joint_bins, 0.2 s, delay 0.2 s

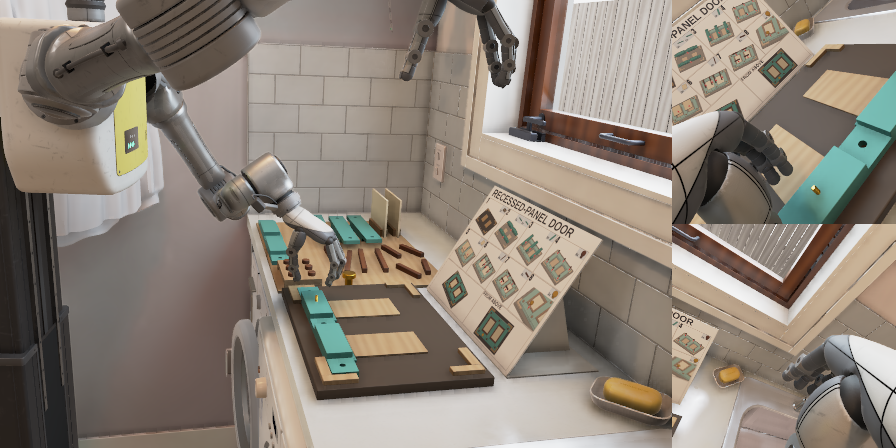R joints 79 74 -38 94 -104 95 -141, 626 -316 528, 0 0 -100, 99 -10 0, 104, tips 9 -10 133, 25 112 135, 7 113 135, -11 113 131. L joints 22 30 -61 131 2 -93 64, 465 61 88, 0 -3 -100, -98 18 0, 52, tips 13 -17 134, 24 -85 136, 6 -84 135, -11 -85 131. Torso joints 915. Base. Camera 423 -1147 560, 7 96 -28, 100 -6 5

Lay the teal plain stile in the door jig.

128 128 128 128 128 128 128 255 128 128 128 128 128 128 128 128 128 128 128 128 126 152 132 134 148 156 106 126 128 128 128 128 128 128 128 128 128 128 128 128 128 128 128 128
